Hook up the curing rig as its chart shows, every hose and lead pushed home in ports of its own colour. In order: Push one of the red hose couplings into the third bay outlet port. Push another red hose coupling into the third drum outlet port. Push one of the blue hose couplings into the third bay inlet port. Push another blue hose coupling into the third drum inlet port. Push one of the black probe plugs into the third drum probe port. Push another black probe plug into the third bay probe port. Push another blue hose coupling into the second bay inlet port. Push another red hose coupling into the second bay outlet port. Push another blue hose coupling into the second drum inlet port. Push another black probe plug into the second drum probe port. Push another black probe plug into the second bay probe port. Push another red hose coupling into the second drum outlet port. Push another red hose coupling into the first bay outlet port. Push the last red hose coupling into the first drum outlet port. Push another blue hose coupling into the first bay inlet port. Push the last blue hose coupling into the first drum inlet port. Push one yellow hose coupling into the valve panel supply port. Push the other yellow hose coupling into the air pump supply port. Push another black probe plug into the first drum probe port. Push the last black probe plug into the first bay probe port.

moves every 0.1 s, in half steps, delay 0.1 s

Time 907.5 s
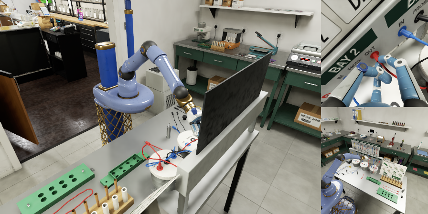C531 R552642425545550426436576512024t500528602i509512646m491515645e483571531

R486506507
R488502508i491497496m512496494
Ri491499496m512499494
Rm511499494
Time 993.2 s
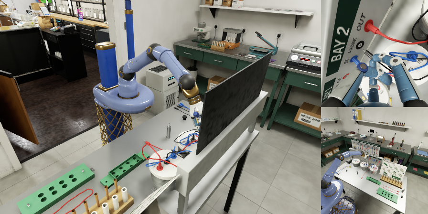C531 R554644440538585465438552558013t500528600i507499643m493499643e493576534

R506498490511498512500
R507500492506498508500
R506502495
R507502496
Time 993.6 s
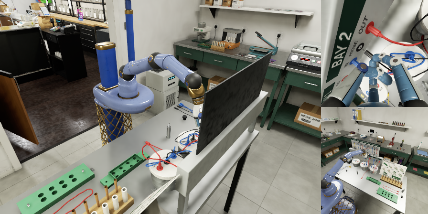C531 R555644438531591472432542560013t500528600i507499643m493499643e495588526

R507504496502500499500
R507504496
R506502495
R506500495
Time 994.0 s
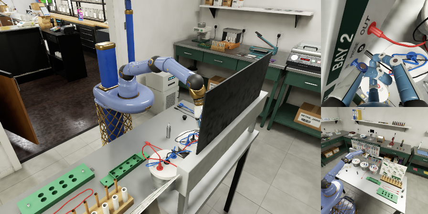C531 R557644437531591473432542561013t500528600i507499643m493500643e495591524

R508498494
hold
Rt500499499
Ri491495494m509495494
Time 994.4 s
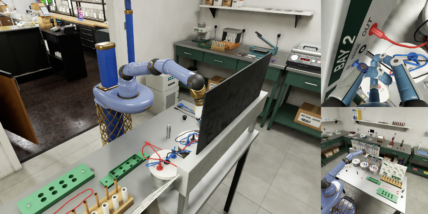C531 R557644437531591473432541561013t500528600i507502644m493503644e494593522

hold
hold
R498500501t500501501
R494500505t500501502
R489500510
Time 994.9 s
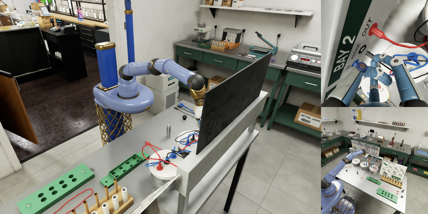C531 R557644437531591473433542561012t500528600i508501643m493501643e495591524

R487498514
R485498515
R488500511
R491500509
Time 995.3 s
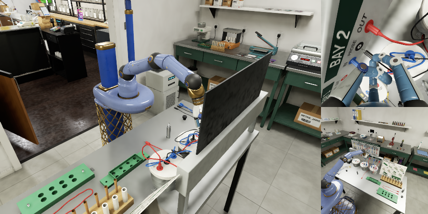C531 R554644440532591472433542561013t500528601i507499643m493499643e494584528

hold
hold
hold
hold
R501494493500504500500
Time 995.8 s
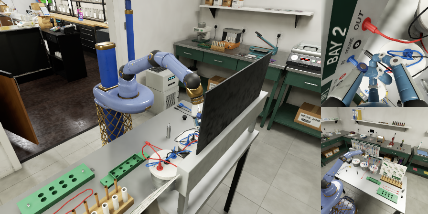C531 R553644440532591472433542561013t500528601i507499643m493499643e494583529

R504490487500506500500
R509494486
R510500493
R509504495
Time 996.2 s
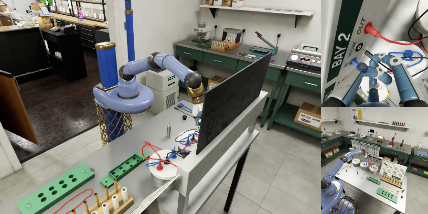C531 R555643438531591472434542563013t500528601i507499643m493499643e495587526

R507502496
R507504496
R507502496
R504500495
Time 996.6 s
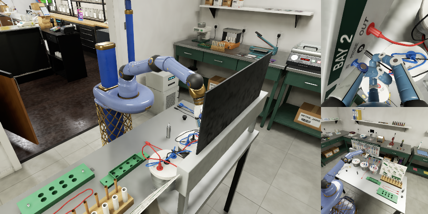C531 R556644437531591472434542563013t500528601i507499643m493499643e495590525

R503498494
R503498496
hold
hold
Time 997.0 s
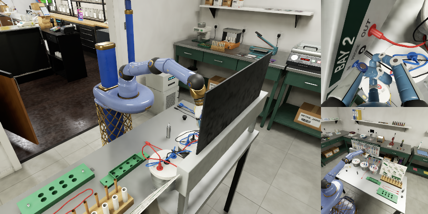C531 R557644437531591472434542563013t500528601i507499643m493499643e495592523

hold
R502498499491500491500
R503500501482500482500
R500498504479500477500
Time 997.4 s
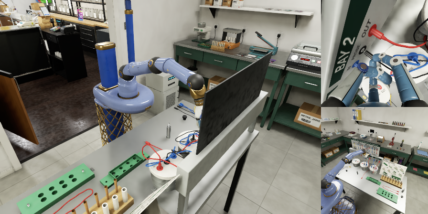C531 R557644436534588468436547561013t500528601i508500643m493500643e495584528

R498500501479500477500
R499500498479500477500
R500500500477500478500
R501500497476502476500
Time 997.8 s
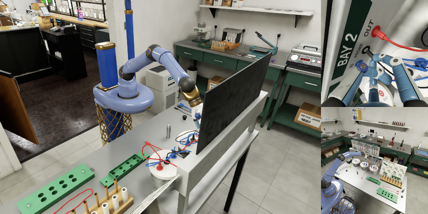C531 R557644436548576456445565552013t500528601i508500643m492500643e489573534

R503500496478502475500
R502500495481500481500
R503508494485500485500
R505502493485500485500
